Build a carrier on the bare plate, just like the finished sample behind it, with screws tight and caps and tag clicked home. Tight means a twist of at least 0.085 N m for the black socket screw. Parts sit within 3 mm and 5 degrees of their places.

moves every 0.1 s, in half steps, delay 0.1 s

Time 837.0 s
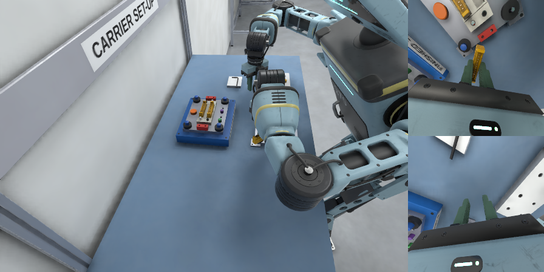C545 R541653477499600500587501550030e581597541 L538645393499600500555501416015e539603315

R496502605e583502531 L552486559500448500500
R496504605 L552492559500446500500
R498504604500500500500 L552502559502446500500
R498504606 L550510559502446500500
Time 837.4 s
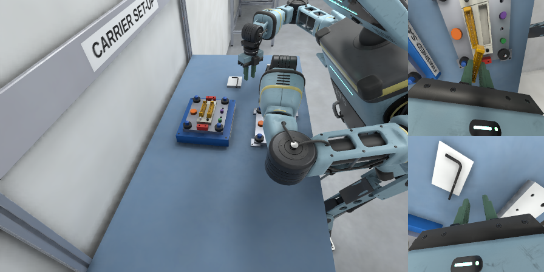C545 R540654500499600500587501550030e599598547 L550642406499600500583501444015e536600329

R500504606 L545524552500452500500
R503502607 L537540544500460500500
R502502595 L526540530502472500500
R502504575 L515528515502484500500
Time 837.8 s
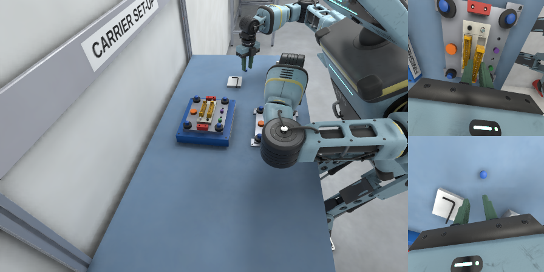C545 R540655523499600500587500550030e612598549 L559649417499600500597501474015e535603343

R502504551 L507514507500492500500
R502502530
R501500514
hold
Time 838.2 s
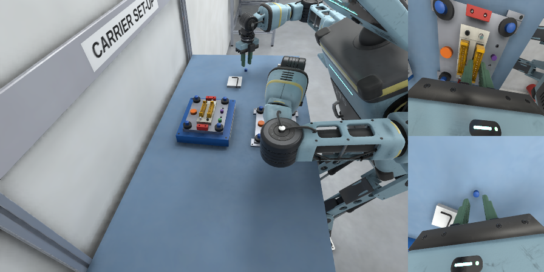C545 R541655533499600500587500550030e617598549 L561651418499600500598501480015e536605345

L500500500
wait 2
L500502500
L500506500
L500508500
